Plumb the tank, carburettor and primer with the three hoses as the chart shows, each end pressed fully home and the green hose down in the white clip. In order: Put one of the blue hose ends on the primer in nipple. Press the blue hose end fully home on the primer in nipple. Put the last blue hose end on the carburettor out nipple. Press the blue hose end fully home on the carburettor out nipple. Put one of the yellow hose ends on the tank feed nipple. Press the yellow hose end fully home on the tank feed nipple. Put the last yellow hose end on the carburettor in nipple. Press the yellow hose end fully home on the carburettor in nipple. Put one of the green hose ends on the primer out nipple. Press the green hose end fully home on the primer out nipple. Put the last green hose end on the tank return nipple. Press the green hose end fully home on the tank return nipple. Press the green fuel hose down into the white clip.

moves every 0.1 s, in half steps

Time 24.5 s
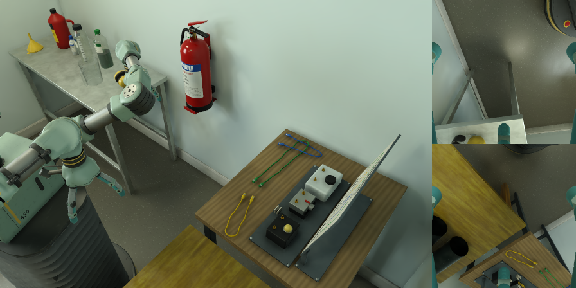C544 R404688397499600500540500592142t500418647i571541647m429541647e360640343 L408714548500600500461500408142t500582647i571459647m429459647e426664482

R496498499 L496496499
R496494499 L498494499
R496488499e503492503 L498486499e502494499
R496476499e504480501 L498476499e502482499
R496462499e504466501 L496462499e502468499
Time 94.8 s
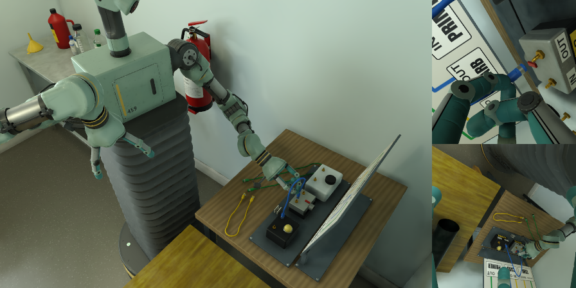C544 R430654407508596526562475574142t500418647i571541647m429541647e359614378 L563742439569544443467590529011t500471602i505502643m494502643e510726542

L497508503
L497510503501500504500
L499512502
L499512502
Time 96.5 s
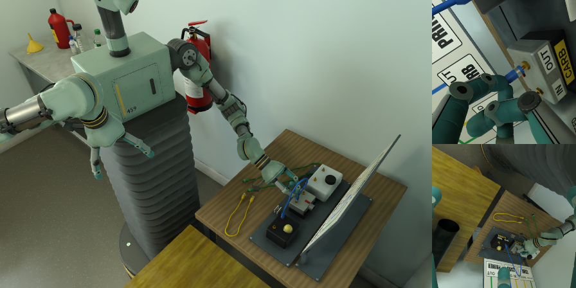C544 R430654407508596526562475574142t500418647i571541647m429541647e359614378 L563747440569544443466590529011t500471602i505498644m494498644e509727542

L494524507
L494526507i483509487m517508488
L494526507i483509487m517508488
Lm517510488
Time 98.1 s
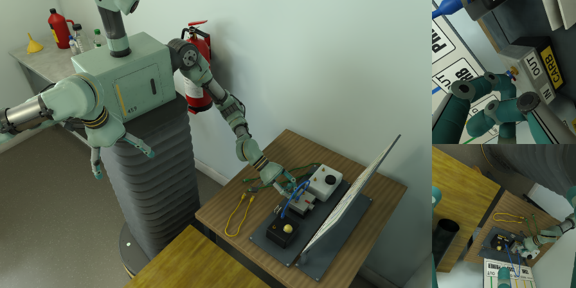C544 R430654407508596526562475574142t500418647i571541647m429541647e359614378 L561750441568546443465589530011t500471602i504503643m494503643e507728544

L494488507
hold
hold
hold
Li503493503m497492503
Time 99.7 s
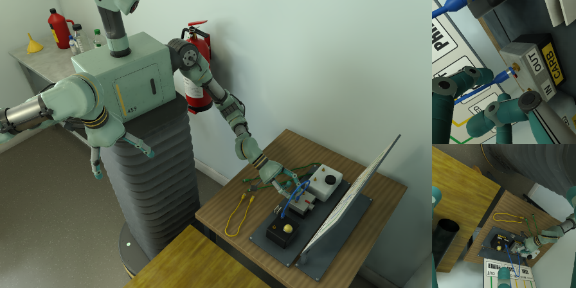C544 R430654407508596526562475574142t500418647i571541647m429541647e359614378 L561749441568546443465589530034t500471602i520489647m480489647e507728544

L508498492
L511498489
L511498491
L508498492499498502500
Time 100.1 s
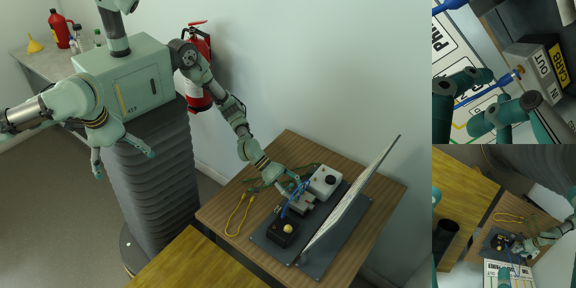C544 R430654407508596526562475574142t500418647i571541647m429541647e359614378 L563749439568546443465589530034t500471602i520489647m480489647e508727542

hold
L502498499
hold
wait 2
Li492505500m508504500
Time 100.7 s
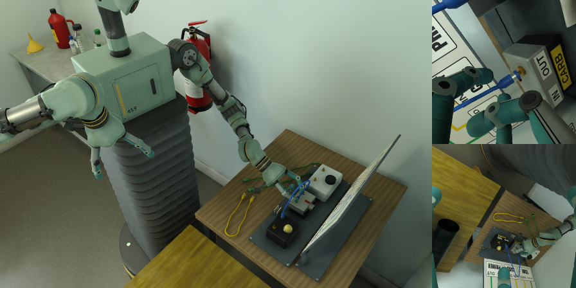C544 R430654407508596526562475574142t500418647i571541647m429541647e359614378 L563749439569546444464589529034t500471602i520489647m480489647e508728541

Li480512493m521511493
Li481511493
hold
Li482508490m519510488
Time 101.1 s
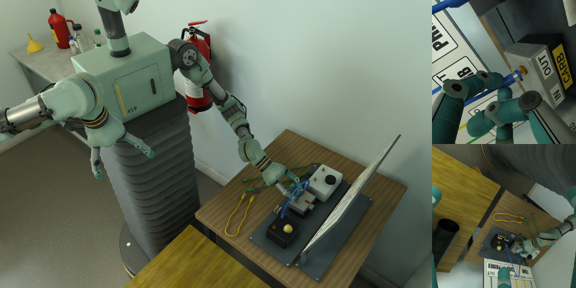C544 R430654407508596526562475574142t500418647i571541647m429541647e359614378 L563749439569546444465589529017t500471602i509497645m491496645e508727541

Li481508489m521510487
hold
Lm520507488
Li481505489
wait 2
L497504505498500501500
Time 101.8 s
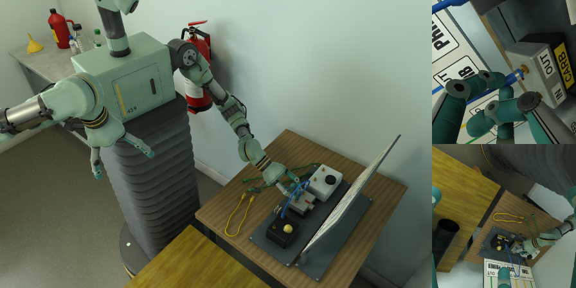C544 R430654407508596526562475574142t500418647i571541647m429541647e359614378 L563749439569546444465589529015t500471602i509499645m491498645e509727541

L497504505495500505500
L496508507494502507500
L495512509494500507500e505496512
L493518511497500505500e502498509
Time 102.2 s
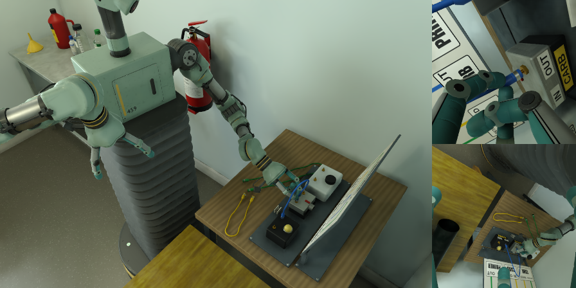C544 R430654407508596526562475574142t500418647i571541647m429541647e359614378 L563749439568545442463589526015t500471602i509498645m492498645e509727542

L494524509
L494526509
L494526507
hold
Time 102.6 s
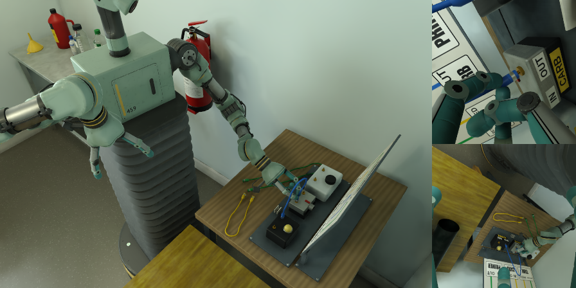C544 R430654407508596526562475574142t500418647i571541647m429541647e359614378 L563750440568544441463590524017t500471602i509494646m492493646e508727543

hold
hold
hold
hold
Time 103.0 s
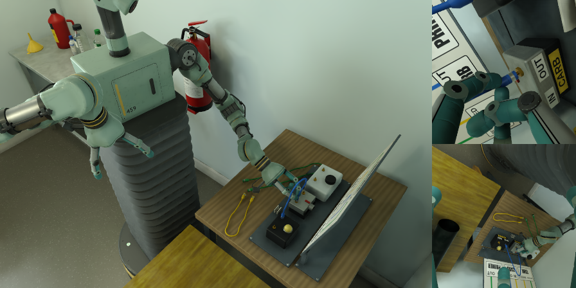C544 R430654407508596526562475574142t500418647i571541647m429541647e359614378 L562750440568544441463590524018t500471602i509494646m492493646e508727543

hold
hold
L498524506
L498528508
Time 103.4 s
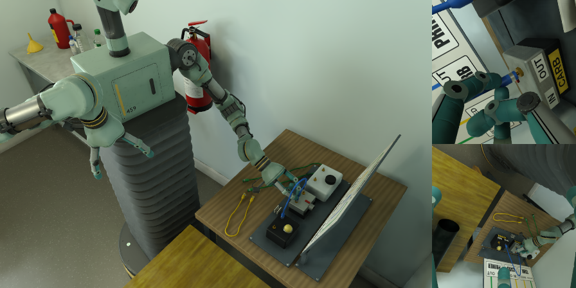C544 R430654407508596526562475574142t500418647i571541647m429541647e359614378 L562750440568544441463590524018t500471602i510494646m492492646e508727543

L495536511
L495538511
L493542511
L495542509
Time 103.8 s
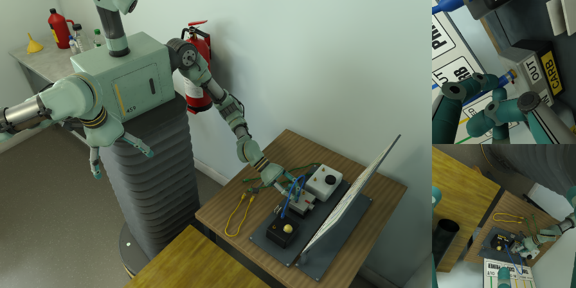C544 R430654407508596526562475574142t500418647i571541647m429541647e359614378 L562752441568543440464590523022t500471602i510489647m492488646e507728544

hold
L498536508
hold
hold
hold
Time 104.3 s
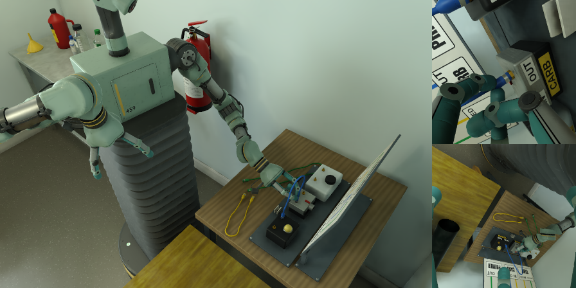C544 R430654407508596526562475574142t500418647i571541647m429541647e359614378 L562753441568542440464590523025t500471602i510487647m493487647e506728544

L501526504
L501518502
L504504499
L507494498
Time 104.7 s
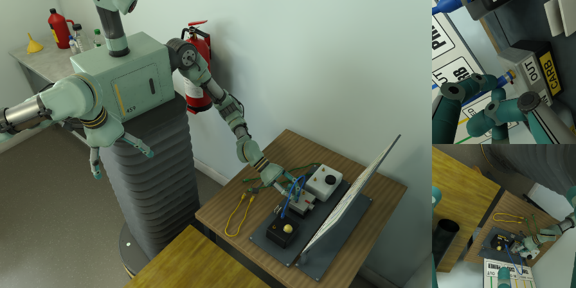C544 R430654407508596526562475574142t500418647i571541647m429541647e359614378 L562752441568543441463590524022t500471602i510489647m492489646e507728544

L509488496
L507488498
L504492499
hold
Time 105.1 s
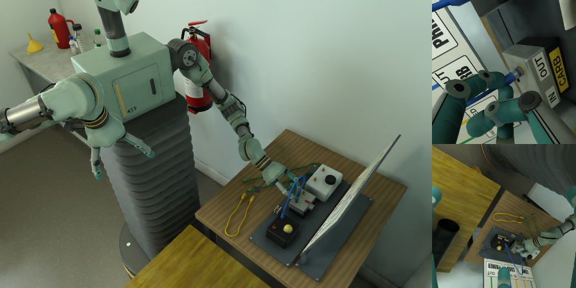C544 R430654407508596526562475574142t500418647i571541647m429541647e359614378 L563750440567545441462589525015t500471602i509498645m492498645e508727543

hold
hold
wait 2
Li502497498m497497499
Li513492499m487492499
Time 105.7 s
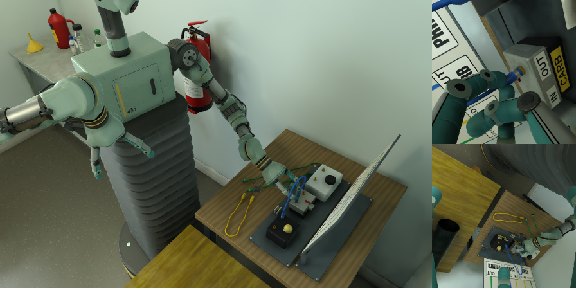C544 R430654407508596526562475574142t500418647i571541647m429541647e359614378 L563749440567545441462589525015t500471602i509500645m492499644e509727543

Li513492498m487492498
Li514492498m485492499
Li505495502m494495503
Li499498504m500497504
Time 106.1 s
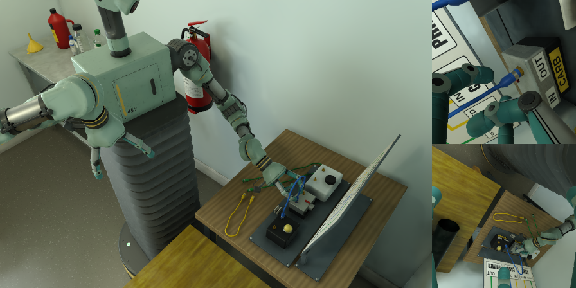C544 R430654407508596526562475574142t500418647i571541647m429541647e359614378 L563750440567546441461589525036t500471602i523491643m477490643e508727543

Li496499504m504499503
hold
Lm503501500
Li498500500
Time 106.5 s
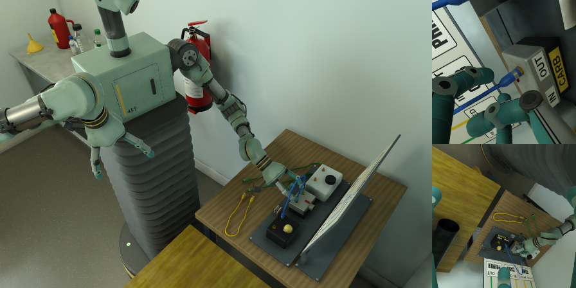C544 R430654407508596526562475574142t500418647i571541647m429541647e359614378 L563750440567546441461589525033t500471602i519490647m481489646e508727543

Li499500500
hold
hold
L495496505
L489492509
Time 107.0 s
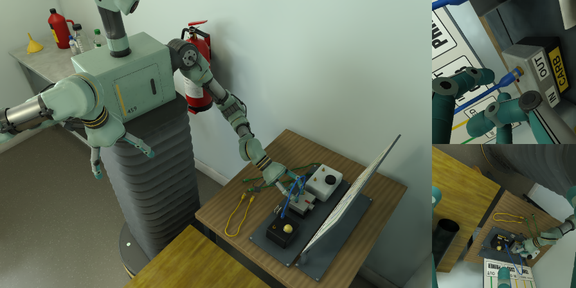C544 R430654407508596526562475574142t500418647i571541647m429541647e359614378 L563750440567546441461589525031t500471602i518490647m482490646e508727543

L481490516502504501500
L474486520504508501500
L467484524512516501500e528474535
L462482525518524503500
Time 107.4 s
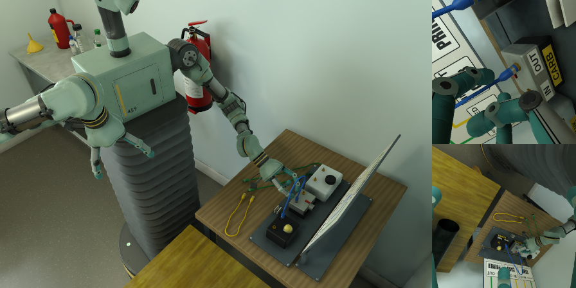C544 R430654407508596526562475574142t500418647i571541647m429541647e359614378 L559748442564548440462588529031t500471602i518490647m482490646e509726547

L461484523528536503500
L460486516536546506500
L461488514542554507500
L463490513545556508500
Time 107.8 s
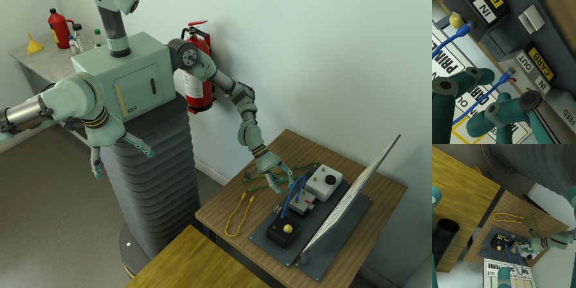C544 R430654407508596526562475574142t500418647i571541647m429541647e359614378 L552746445548561437470579554031t500471602i518490647m482490646e522714553

L463490513545558508500
L462490510545558508500
L462488508545558508500
L461490508547558509500
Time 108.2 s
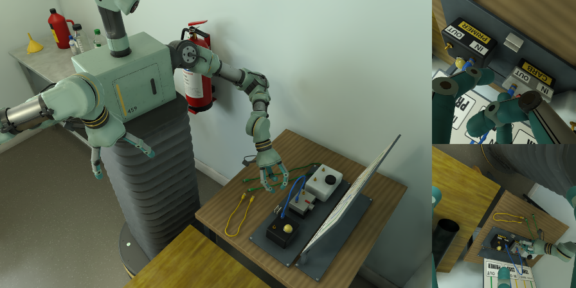C544 R430654407508596526562475574142t500418647i571541647m429541647e359614378 L545746447524579444490560580031t500471602i518490647m482490646e535700551

L461490508547556509500
L457494507547554509500
L450500507550548505500
L444508508555544503500
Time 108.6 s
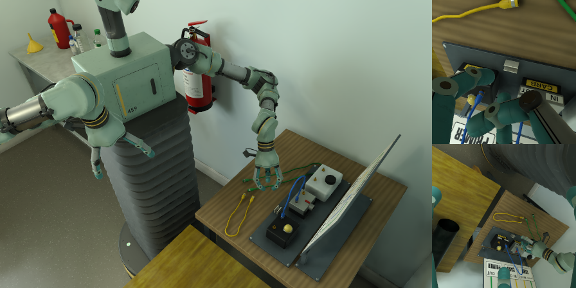C544 R430654407508596526562475574142t500418647i571541647m429541647e359614378 L538746449505593464516535592031t500471602i518490647m482490646e542693540

L433520509561534498500
L427528509564526493500
L423534510566520487500
L422536512565518482500
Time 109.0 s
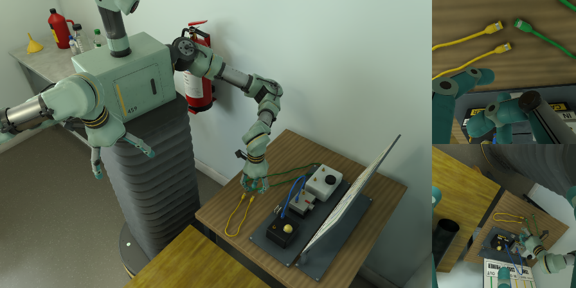C544 R430654407508596526562475574142t500418647i571541647m429541647e359614378 L526751451504600499534499594031t500471602i518490647m482490646e543692520

L431534510559514483500
L443530512550512484500
L461520508536508489500
L473514507522506494500
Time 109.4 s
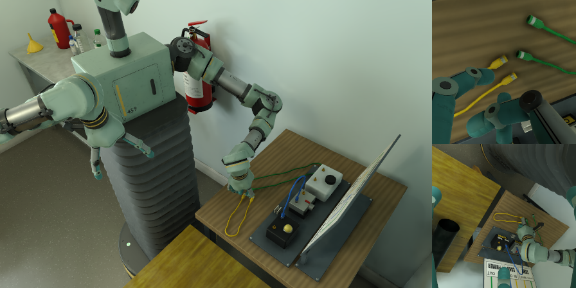C544 R430654407508596526562475574142t500418647i571541647m429541647e359614378 L516757454514595529539467586031t500471602i518490647m482490646e539691499

L486506505511502497500
L493502504
hold
hold
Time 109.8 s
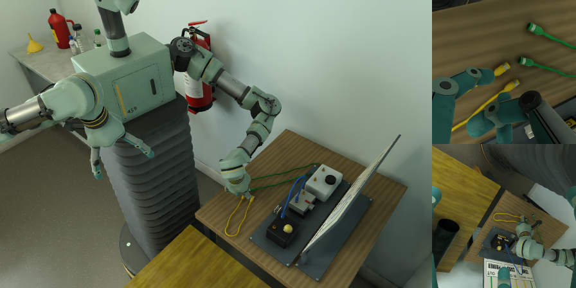C544 R430654407508596526562475574142t500418647i571541647m429541647e359614378 L514757454516593534539462584031t500471602i518490647m482490646e537690495

hold
L501504502
L503512505500502500500
L504524509500504500500
L505534512500504500500
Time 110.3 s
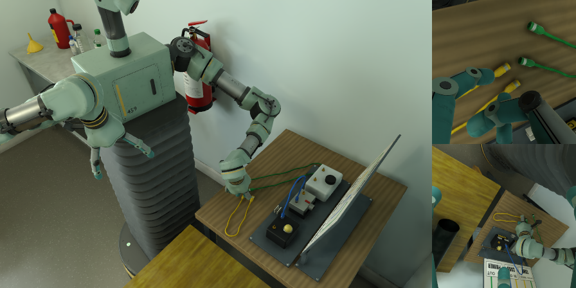C544 R430654407508596526562475574142t500418647i571541647m429541647e359614378 L514760455516593534540462583031t500471602i518490647m482490646e537692496

L507538512500504500500e485536517
L507536512e485536517
L506528510
L504522509
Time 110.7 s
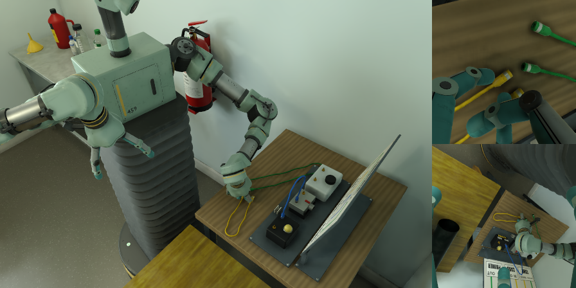C544 R430654407508596526562475574142t500418647i571541647m429541647e359614378 L516766456517593534542462583031t500471602i518490647m482490646e535697499

L502514507
L500508506
L501502504
hold
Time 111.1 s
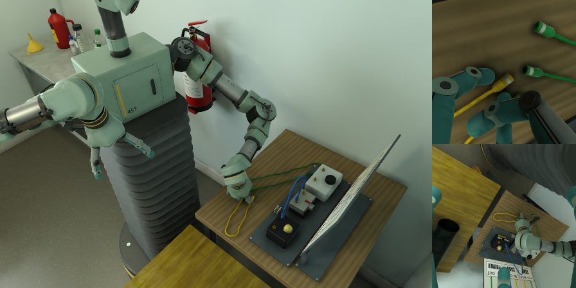C544 R430654407508596526562475574142t500418647i571541647m429541647e359614378 L516768457517593534542462583031t500471602i518490647m482490646e534699500

hold
L499498502
hold
hold
hold
